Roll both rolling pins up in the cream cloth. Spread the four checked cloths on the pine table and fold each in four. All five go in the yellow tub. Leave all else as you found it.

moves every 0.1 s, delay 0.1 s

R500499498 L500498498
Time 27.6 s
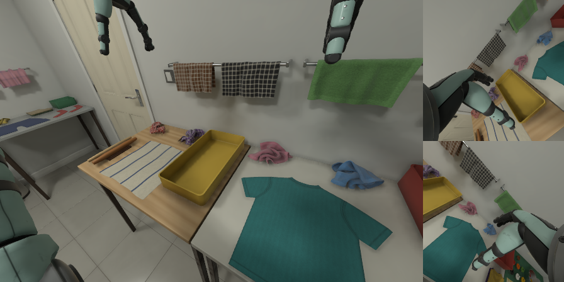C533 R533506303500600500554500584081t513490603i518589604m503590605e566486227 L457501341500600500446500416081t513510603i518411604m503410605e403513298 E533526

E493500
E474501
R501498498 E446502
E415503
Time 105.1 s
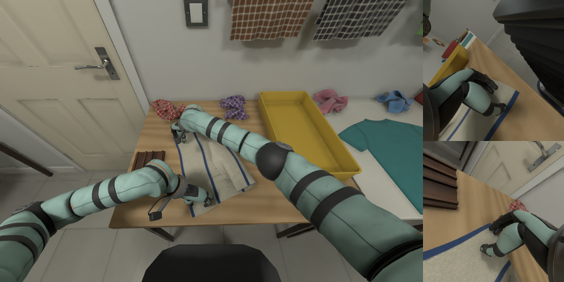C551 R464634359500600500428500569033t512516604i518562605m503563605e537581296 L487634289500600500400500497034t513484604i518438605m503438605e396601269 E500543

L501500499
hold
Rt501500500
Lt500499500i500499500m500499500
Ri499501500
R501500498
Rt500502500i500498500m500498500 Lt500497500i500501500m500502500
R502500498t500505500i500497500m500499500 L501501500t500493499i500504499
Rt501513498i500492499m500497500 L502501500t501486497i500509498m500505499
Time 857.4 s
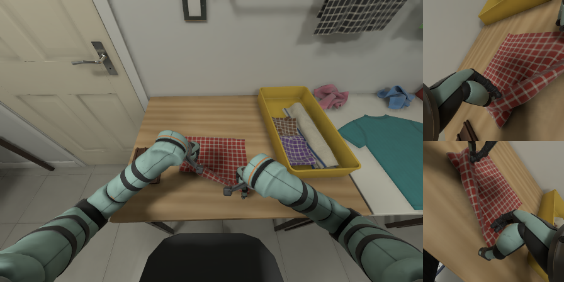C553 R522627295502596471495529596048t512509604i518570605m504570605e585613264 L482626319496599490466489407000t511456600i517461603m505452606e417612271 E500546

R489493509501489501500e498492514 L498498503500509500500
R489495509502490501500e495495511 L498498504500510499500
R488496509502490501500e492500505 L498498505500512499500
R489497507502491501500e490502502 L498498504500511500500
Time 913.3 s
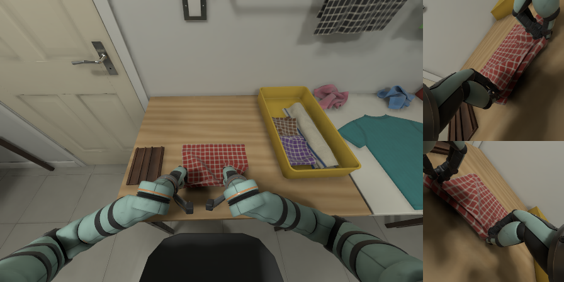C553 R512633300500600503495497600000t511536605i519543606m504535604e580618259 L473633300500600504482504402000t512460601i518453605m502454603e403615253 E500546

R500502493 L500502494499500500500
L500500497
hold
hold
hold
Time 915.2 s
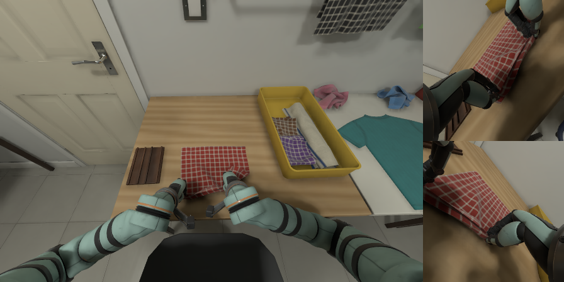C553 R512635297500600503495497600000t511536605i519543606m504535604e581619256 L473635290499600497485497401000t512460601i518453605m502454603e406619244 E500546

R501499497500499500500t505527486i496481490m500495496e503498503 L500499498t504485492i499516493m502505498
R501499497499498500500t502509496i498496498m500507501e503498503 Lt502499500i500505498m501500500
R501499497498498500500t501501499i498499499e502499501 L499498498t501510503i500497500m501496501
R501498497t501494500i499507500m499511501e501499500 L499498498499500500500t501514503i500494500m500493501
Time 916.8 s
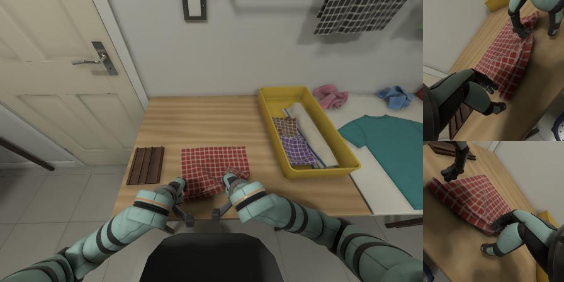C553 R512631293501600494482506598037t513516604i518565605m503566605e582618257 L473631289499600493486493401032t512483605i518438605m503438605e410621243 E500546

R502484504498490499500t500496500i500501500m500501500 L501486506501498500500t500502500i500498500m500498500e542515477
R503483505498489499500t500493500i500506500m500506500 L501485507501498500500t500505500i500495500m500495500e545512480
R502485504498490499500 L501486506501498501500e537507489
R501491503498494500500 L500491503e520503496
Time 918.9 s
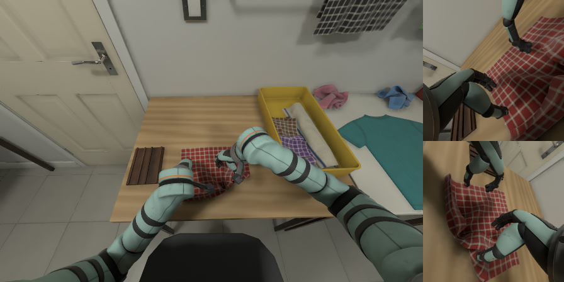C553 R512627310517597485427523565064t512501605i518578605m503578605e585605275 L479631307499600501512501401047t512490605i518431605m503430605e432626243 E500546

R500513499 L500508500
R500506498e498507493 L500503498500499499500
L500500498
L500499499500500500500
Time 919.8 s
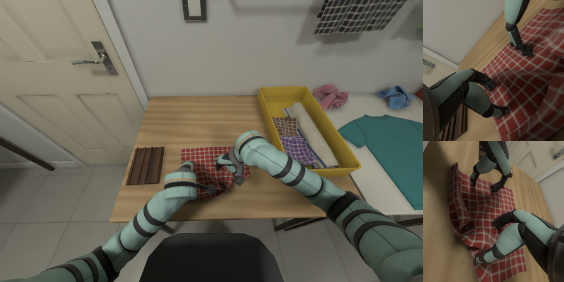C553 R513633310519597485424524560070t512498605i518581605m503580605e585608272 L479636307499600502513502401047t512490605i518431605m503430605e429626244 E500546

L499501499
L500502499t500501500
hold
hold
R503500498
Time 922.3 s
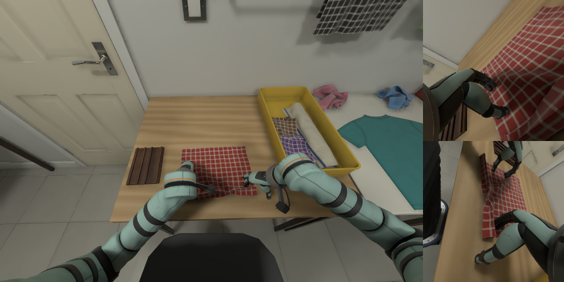C553 R537634294519597485424524560070t512498605i518581605m503581605e608604250 L479637308499600501513501401048t513491605i518431605m503430605e429626244 E500546

R500499499 L499501499t501503500
hold
hold
L500500499
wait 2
L499501499
hold
Lt501501499
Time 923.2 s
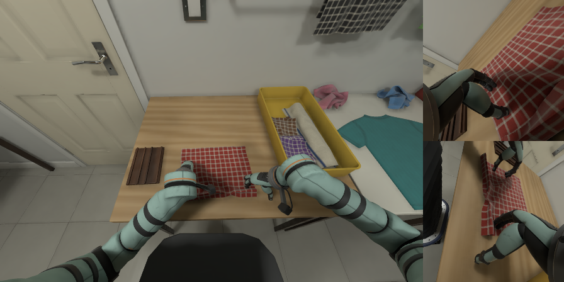C553 R538634293519597485424524560070t512498605i518581605m503581605e608604250 L479637308499600501513501401049t513492605i518431605m503430605e429626244 E500546

Lt500499500i500502500m500501500
Lt500493500i500505500m500503500
hold
R498496501501502501500t500502500i500498500m500499500 Lt500496500i500503500
R495491505502505502500t500507501i500495501m500498500 Lt500497500m500502500
R493489508502508503500t500502500i500499500m500499500 Lt500502500i500495500m500497500
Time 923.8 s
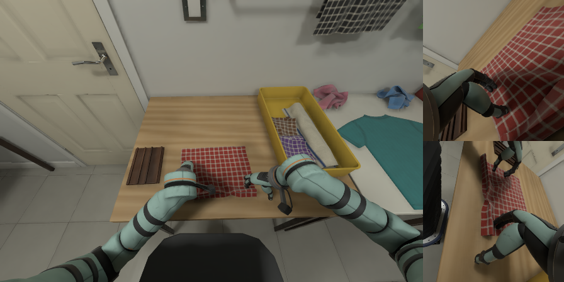C553 R538633294518597485425523561070t512498605i518580605m503581605e608604250 L479637308499600501513501401043t513489605i518435605m503433605e428626244 E500546

R492491509503510503500t500508500i500494500m500497500 Lt500503500m500497500
R495494506502507502500t500500499i500500499
Rt500506500i500496500m500496500
Rt500497500i500502500m500499500
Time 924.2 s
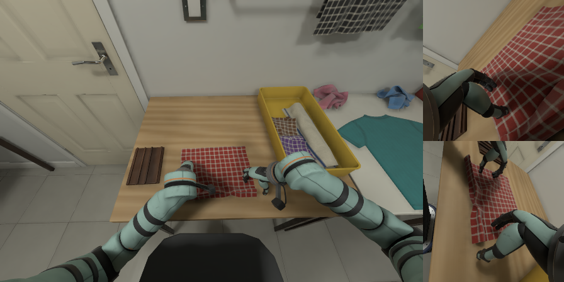C553 R535630297513598486432519571059t513505605i518575605m503578605e607605252 L479637308499600501513501401047t513491605i518431605m503431605e429626244 E500546

Rt500501500i500498500m500499500 Lt500502500
R498498501501502500500t500503500i500496500m500495500
R497496503501506501500t500501500i499500500m500498500
R496496504502510502500t501509500i500494500m500496500
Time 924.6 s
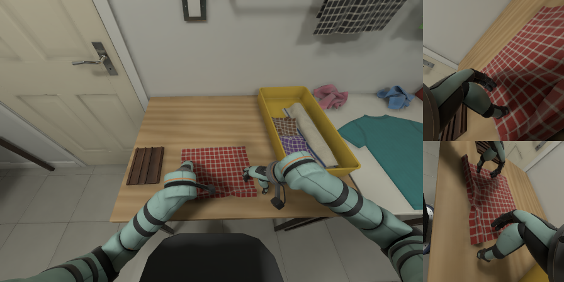C553 R535630298512598487434518573055t513506605i518573605m503574605e606605252 L479637308499600501513501401048t513490604i518430605m503430605e428626244 E500546

R495496506503512503500t500499500i500499500m500499500 Lt500503500
R495496507504514502500t500503500i500496500m500498500
R494497507504514502500t500497500i500501500
R494498507504514502500
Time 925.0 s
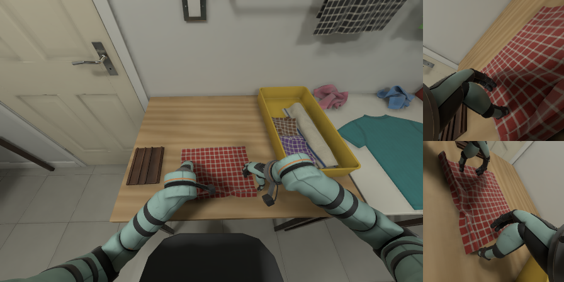C553 R533629301506599490449512585050t513508605i518570605m503572605e604607252 L479637308499600501513501401048t513491604i518430605m503430605e428626244 E500546

R494498507504514501500t500499500i500501500
R493499508505515501500
R492500510505517501500i500499500m500499500
R492502510505517501500t500502500i500498500
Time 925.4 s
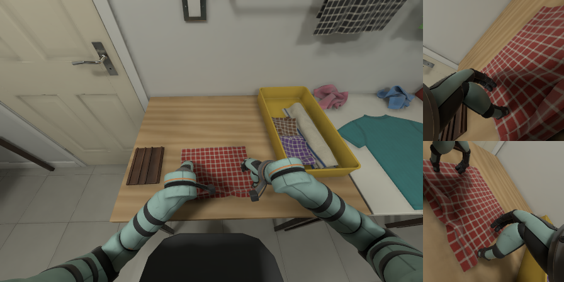C553 R530629305502600495470505595051t513507605i518571605m503572605e598612252 L479637308499600501513501401048t513491604i518430605m503430605e428626244 E500546

R492504509505516501500t500499500i500499500
R494506507504513501500t500501500i500499500
R496508504503509500500t500506500i500496500m500497500
R498510502t500501500i500499500m500499500
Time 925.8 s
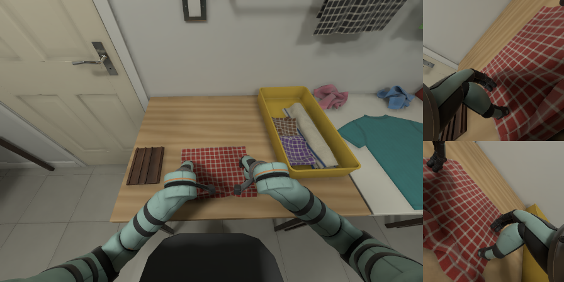C553 R528631309500600501491499600050t513508605i518570605m503571605e589617251 L479637308499600501513501401048t513491604i518430605m503430605e429626244 E500546

R499512500501501500500i500501500
R500508499i500502500
R499502499
hold
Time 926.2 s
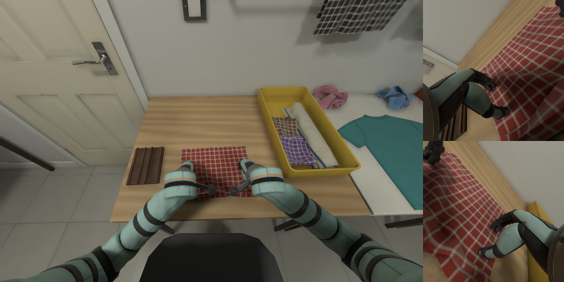C553 R527636310500600502494498600048t513509605i518570605m504570605e589618249 L479637308499600501513501401048t513491604i518430605m503430605e429626244 E500546

hold
hold
R500499499499500500500
R500500499498500500500 L500501499500500500500
R500500500
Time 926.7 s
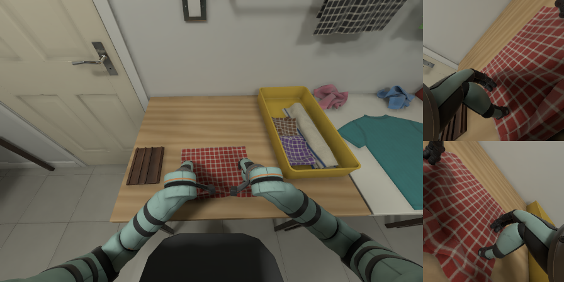C553 R527636310500600501494499600048t513509605i518570605m504570605e589618249 L479637308499600501513501401048t513491604i518430605m503430605e429626244 E500546

Ri500499500m500499500 L500501499500500500500t500500501i500501500m500501500
R500500499t500504500i500497500 Lt500496500i500503500
Rt501512498i500492499m500496499 Lt501490500i500506500m500503500
Rt501519497i500488499m500493499 Lt501484498i500510499m500505499
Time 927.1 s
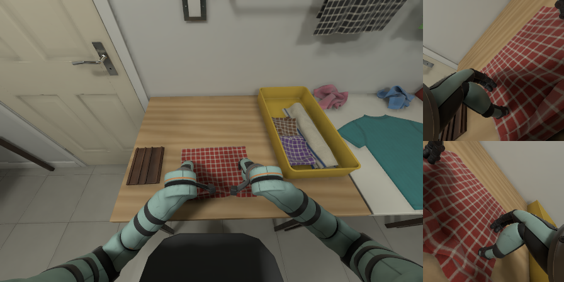C553 R527636310500600500494500600046t513510605i518568605m504569605e589618249 L479637308499600500513500401046t512490605i518432605m503431605e429626244 E500546

Rt501517497i500489499m500492499 L499500499m500505499
R499500500t500508499m500494500 L499501500t501490498m500505499
Rt500501500i500497500m500495500 Lt500497500m500504500
Rt499497501 Lt500501501
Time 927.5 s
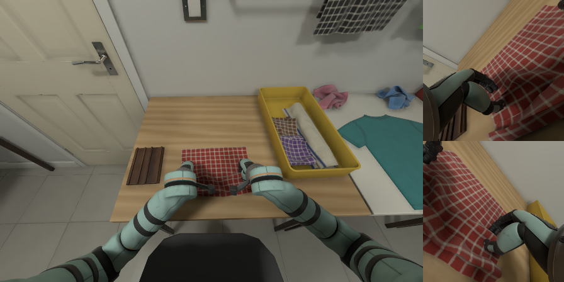C553 R527637310500600500494500600019t514527602i518557604m504561604e589618249 L479637308499600501513501401025t513477603i518441604m503437604e429626244 E500546

Rt499497501 Lt500503501i500500501
R500500499t499497501i500501500 L500501499m500502501
R500501499t500497501m500499501
hold
R500500499i500501501
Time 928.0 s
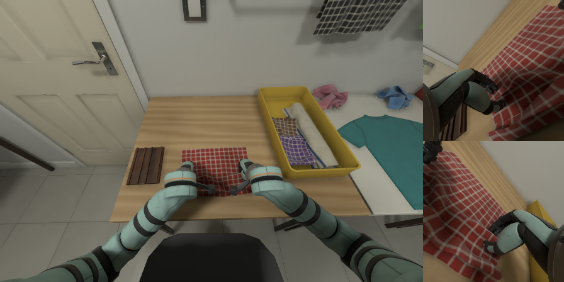C553 R527637310500600501494499600021t513524603i518557604m504558604e589618249 L479637308499600501513501401025t513477603i518441605m503439605e429626244 E500546

Rt500496501i500502501m500501501 Lt499503501i500499500
Rt500494501i500505501m500504501 Lt499506501i500496500m500497500
Rt500491500i500508500m500507500 Lt499509501i500494500m500495500
Rt500491500i500508500m500508500 Li500494500m500495500
Rt500492500i500507500m500507500 Lt500510501i500495501m500495501
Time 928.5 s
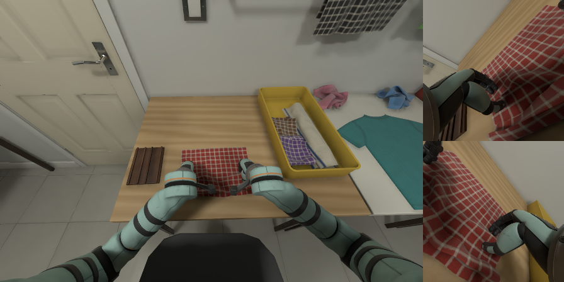C553 R527637310500600500494500600028t513519604i518560605m504560605e589618250 L479637308499600501513501401028t513479604i518439605m503438605e429626244 E500546

Rt500494500i500505500m500505500 Lt500510501
Rt500495500i500504500m500504500 Lt500510500i500498500
Rt500498501i500502501m500502501 Lt500506500i500501500m501500500
Rt500503500i500499500m500500501
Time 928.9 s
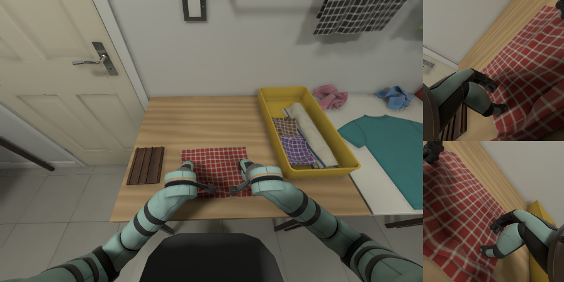C553 R527637310500600500494500600040t513513604i518565605m504567605e589618250 L479637308499600501513501401039t512486604i518435606m503434605e429626244 E500546

Rt500511499i500494500m500497500 Lt501495500i500503500m500501500
Rt501518497i500490498m500494499 L500501499t501488499i500507499m500503499
R500500499t501517497i500489498m500494499 Lt501481497i500511498m500505499
Rt501510498m500495499 Lm500505499
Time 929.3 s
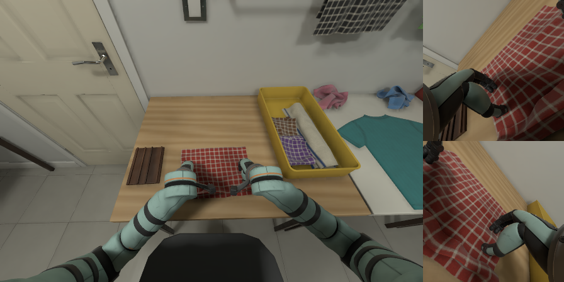C553 R527637310500600501494499600029t513521603i518561605m504565605e589618250 L479637308499600501513501401037t513486604i518437605m504435605e429626244 E500546

Rt500501500i500498500m500497500 Lt501491499m500504500
R499500499t499497502i500501501 Lt500499500i500501500
Rt499495502i500502501m500499501 Lt500504502i500499501
Rt499495501i500502501 L500501499m500501501
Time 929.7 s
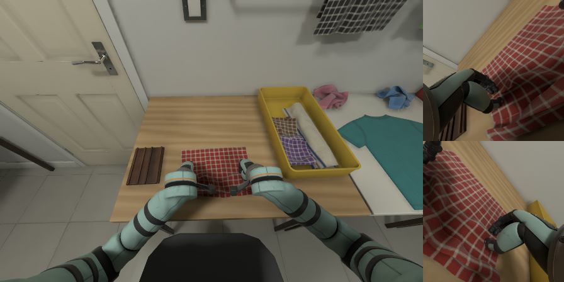C553 R527637310500600500494500600015t514529602i518554604m504560604e589618249 L479637308499600501513501401016t513471602i518445604m504440604e429626244 E500546

Rt500496501m500499501 Lt500504501i500498501
R500501500 L499502499
Rt500498501 Li500499501m500501501
Rt500497501i500502501 Lt499504501i500498501
Rt500494501i500504501m500502501 L500502499t499506502i500496501m500499501
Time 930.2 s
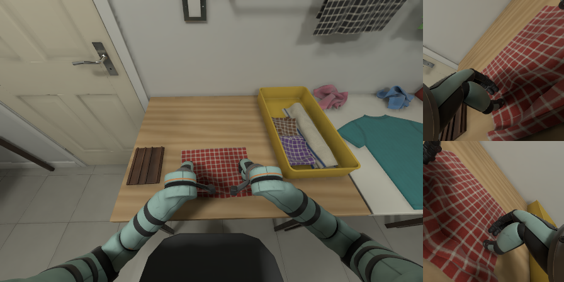C553 R527637310500600501494499600019t513526603i517556604m504559605e589618250 L479637308499600501513501401018t513474603i518445604m504441605e428626244 E500546

R500500499t500492501i500505501m500503501 Lt499508501i500494500m500497500
Rt500492501i500506501 Li500494500m500496500
Rt500493500i500506500m500503500 L500502499t500509501i500494500
Rt500493500 L500501499t500510501i500495501m499497501
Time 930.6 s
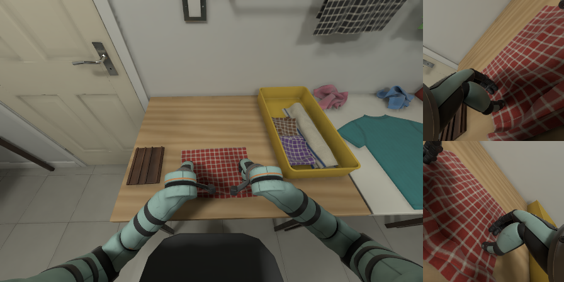C553 R527637310500600500494500600026t513521604i517558605m504560605e589618250 L479637308499600501513501401025t513477603i518441605m504440605e429626244 E500546

Rt500493500i501506500m500503500 Lt500510501i500496501m499497501
Rt500497501i501502501m500501501 Lt500505501m500499501
Rt500503500i500499500m500499500 Lt500499500i500501500
Rt501512498i500493499m500496499 Lt501490499i500505499m500503499
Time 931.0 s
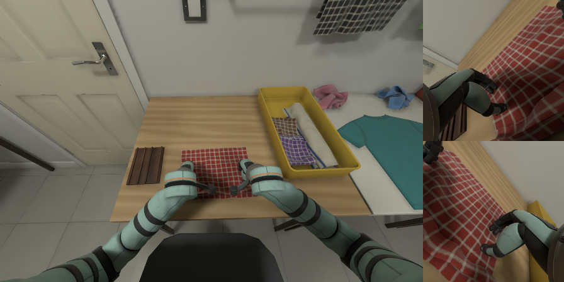C553 R527637310500600500494500600032t513517604i518562605m504562605e589618249 L479637308499600501513501401033t513483604i518437605m503438605e429626244 E500546

Rt501519495i499488497m500494498 Lt501483497i500510498m500505499
R499500500t501519495i499488497m500494498 Lt502479494i500512497m500507498
Rt501516495i500489497m500494499 L499501500t502477492i499514496m500509498
R500499499t501507498i500495499 Lt501486495
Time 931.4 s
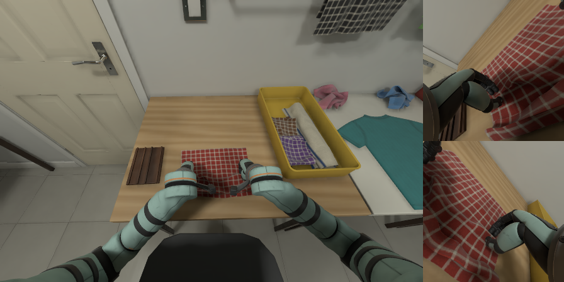C553 R527637310500600500494500600009t514533601i517552603m504556603e589618249 L479637308499600501513501401013t513470602i518446604m503442604e429626244 E500546

R500500499t500500501i500499501 Lt500497500i500503500m500504500
Rt499496502i500501501m500500501 L500500498t500504503i500499501m500500501
Rt499495502i500502501 L500501499t500507503i501499501
Rt499494502i500502501 L500502499t499507503i500498501m500500501
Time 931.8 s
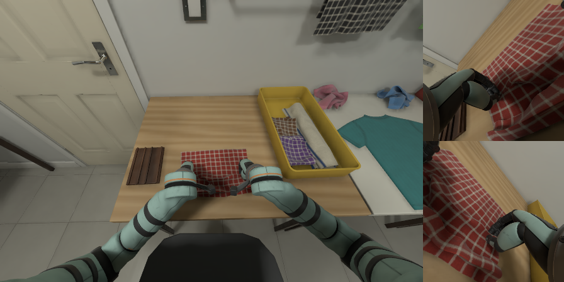C553 R527637310500600500494500600003t514535601i517549603m504553603e589618249 L479637308499600501513501401000t514462600i517451603m503448603e429626244 E500546

Rt499486503i500509502m500505502 Lt499507503i500497502m500499502
Ri501511502m500506502 Lt499506503i500496502
R500499500i501512502m500507502 L500499500500500500500
Rt500492502i501509502 Li500497501m500499501
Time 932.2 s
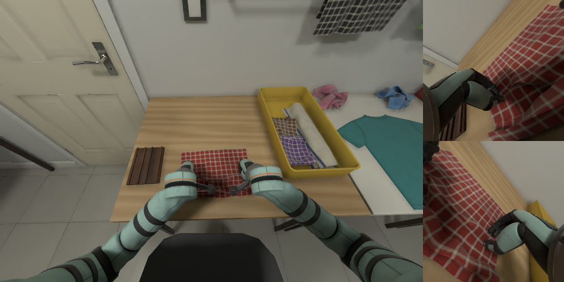C553 R527637310500600500494500600019t513525604i518556605m504556605e589618250 L479637308499600501513501401003t514466602i517451604m503448604e428626244 E500546

Rt500494501m499504501 Lt500503501i500499501m500500501
hold
Rm499501501
hold
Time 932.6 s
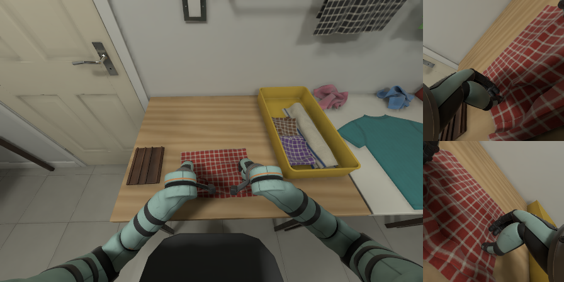C553 R527636310500600501494499600028t512519605i518560606m503560606e589618250 L479637308499600501513502401005t513467603i517449605m503449605e429626244 E500546

Ri500502500m500500501 Lt500503501
Rt500503500i500497500m500496500
R500501499t501509499i500493499m500497499 L500501498t499505501i501498500m500498500
Rt502520494i499486496m501493497 Lt499507501
R499500498t503531488i499479493m501490496 Lt499508502i500497501
Rt503529486i499480492m501489496 Lt499506502i500499501m500500501
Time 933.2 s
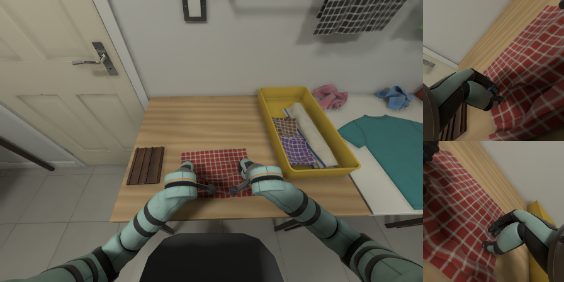C553 R527637310500600500494500600016t513526604i518554605m503556605e589618249 L479637308499600502514502401006t513468603i518449604m503448604e429626244 E500546

Rt502519490 L500502499t500503502i500498501m500499501
R500499499t502517492m500494499 Lt500498500i500501500m500501500
R500500500t502514493i499487495m500496499 Lt500496499i500503499m500502499
Rt502512495i500488496 L500501499t500498499i500502499
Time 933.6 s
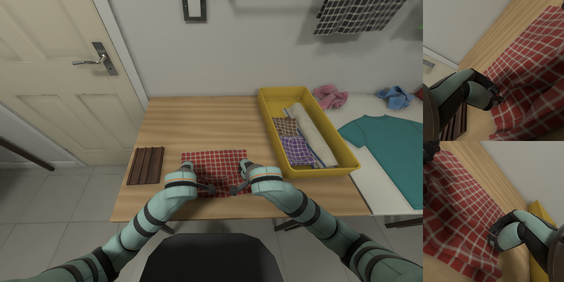C553 R527637310500600500494500600000t514538600i517548603m504549603e589618249 L479637308499600502513502401006t513468603i518449605m503448605e429626244 E500546

Rt501509497i500490497m500497500 Lt500501500m500501500
Rt501508497 L499501500t500498500i500501500m500501500
Rt501508497i499491497 Lt501493498i500504499m500503500
Rt500506498i499492498 Lt501489496i500507498m500504499
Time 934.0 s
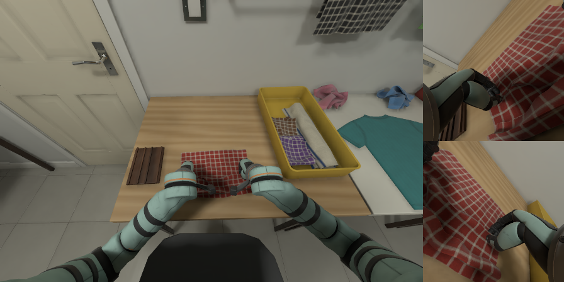C553 R527637310500600500494500600000t514537601i518548604m504548604e588618249 L479637308499600501513501401002t513466603i517452604m503450604e429626244 E500546

Rt500504499i500493498
Rt501510496i500490496m500496499 L500501499t501489495i499508497m500504499
Rt501513495i500489496m500495499
hold
Rt501512495 Lt502492496
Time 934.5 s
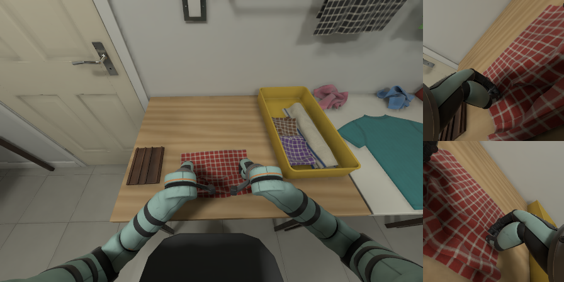C553 R527637310500600500494500600000t514536602i518547604m504548604e589618249 L479637308499600502514502401000t512460601i517454603m503455603e429626244 E500546

L499502499t502493498i500507498
Rt500510496i499491496 Lt502495498i500506498
R499500499t501516493i498486494m500494497 Lt503488495i500510496m500503499
Rt503525486i498480490m500491495 Lt505478487i499517492m501507497
Lt505478486i499517491
Rt504525485 Lt505479487m501507497
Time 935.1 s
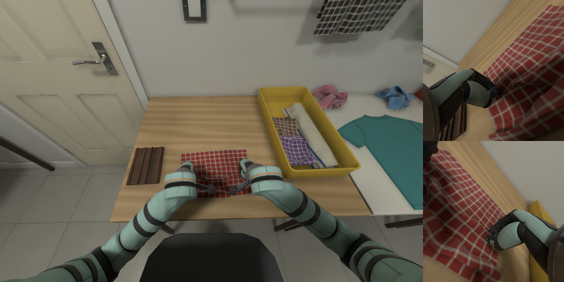C553 R527637310500600500494500600000t513536602i517547605m504547604e589618249 L479637308500600502514502401000t512458600i518456603m504456603e428626244 E500546

Ri499479489m500491495 Li498516492
Rt503525485m500490495 L500501499t501510504i500495502m499497502
Lt501505504i500499502m499501502
Rt503526485
Lt501500502i500501501m500503501
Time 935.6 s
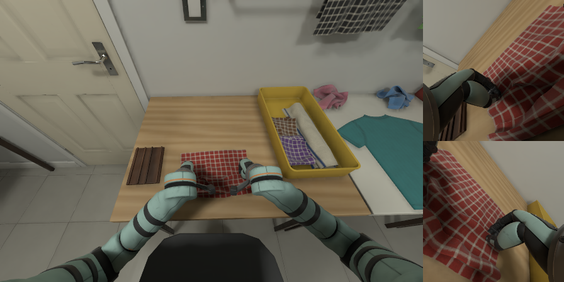C553 R527637310500600500494500600000t514537602i518547605m504547604e588618250 L479637308499600502514502401000t512462603i518456604m504456604e428626244 E500546

Lt501498501i500503501m500504501
L500502499t501497500i500504500m500504500
R500499499 L500502499t501497500i500505499m500505500
R500498499 L500501499t501493498i499506498m500503499
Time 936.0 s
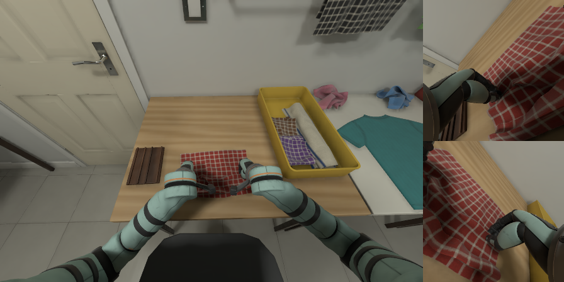C553 R527637310500600500494500600000t514537602i518547605m504547604e588618250 L479637308499600502513502401000t512462605i519456606m503458606e429626244 E500546

R499497499 L500500498t503478491i497515493m501508496
R499496499 L500499498t506465482i496523488m501512493
R500495499 L499497499t507464479i496524486m501513492
R500493499 L499494499i496521487m500512493
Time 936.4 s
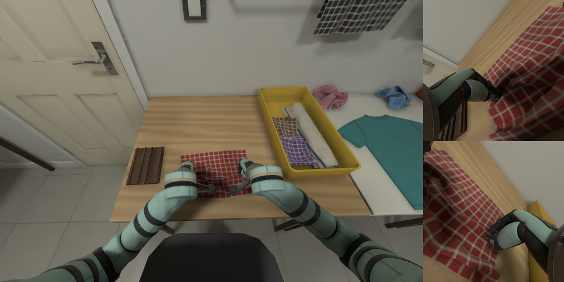C553 R527636309500600500494500600000t514537602i518547605m504547604e588618249 L479636308499600501513501401000t512459604i519461604m504461605e429626243 E500546

R499492499 L500492499m501512493
R499492499 L500492499
R500495499
Lt502505500i500497501m500497500
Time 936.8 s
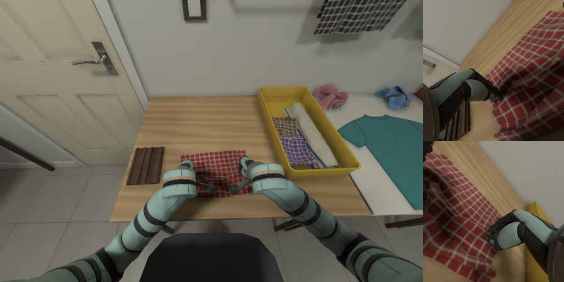C553 R527633309500600500494500600000t514537602i518547605m504547604e587619250 L479634308499600501513501401000t511458604i518462604m503461605e431626243 E500546

Lt501505501
hold
Lt502493497i499506498m500502499
Lt501495497i500505498m500502499
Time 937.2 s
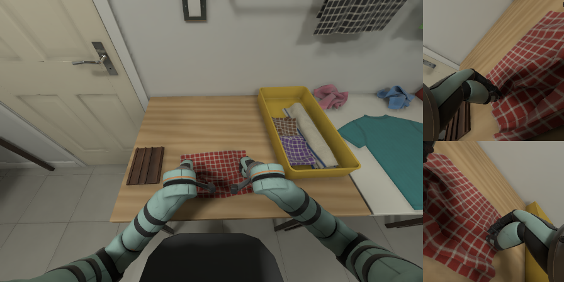C553 R527633309500600500494500600000t514537602i518547605m504547604e587619250 L479634308499600501513501401000t511459604i518458605m503459605e431626243 E500546

Lt501501499i500501499m500500501
R499498499 Lt500506501i501498501m500498501
Lt500504500m500498501
Lt500502500i501498501
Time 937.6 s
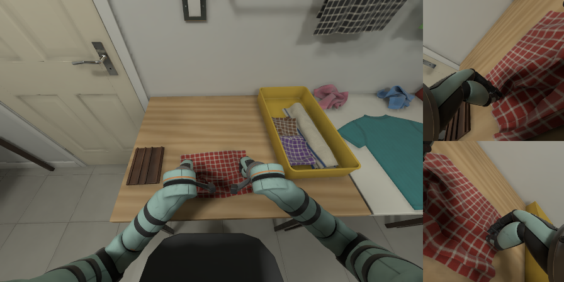C553 R527633309500600500494500600000t514537602i518547605m504547604e587619250 L479634308499600501513501401000t511460603i519460605m503459605e431626243 E500546

Lm499499501
Lt499501500i501500500
hold
Li500499500
Li500499500
Lt499501500
hold
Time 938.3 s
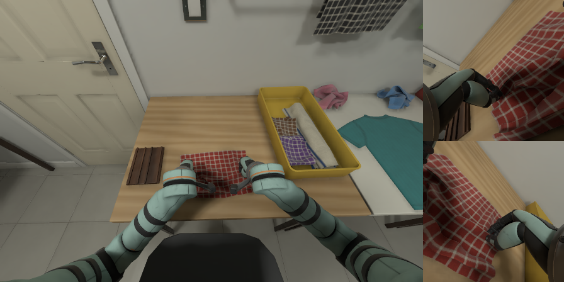C553 R527633309500600500494500600000t514537602i518547605m504547604e587619250 L479634308499600501513501401000t511460602i520459605m502459605e431626243 E500546

R500498499 L499499499t499502500m500498501
R500497499 L498499499t499506501i501496502m500495501
R500496499 L497499498t499511501i501492502m499492501
R500496499 L497499498t499514501i502488502m499490501
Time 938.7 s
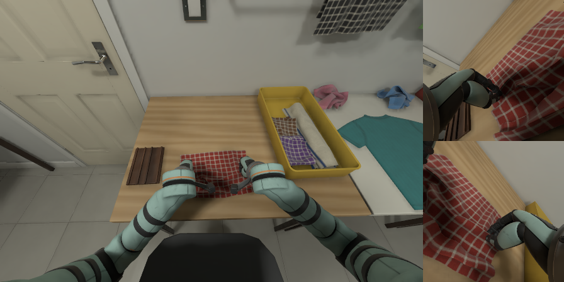C553 R527632309500600500494500600000t514537602i518547605m504547604e586619250 L478634308499600501513501401000t511463602i521457606m502456606e431626243 E500546

R500496499 L497499498t500509501i500493501m500494500
R500496499 L497500498t501508501i499491500m501493500
R500496499 Li498496499m501495499
R500496500 L499501499i498497499
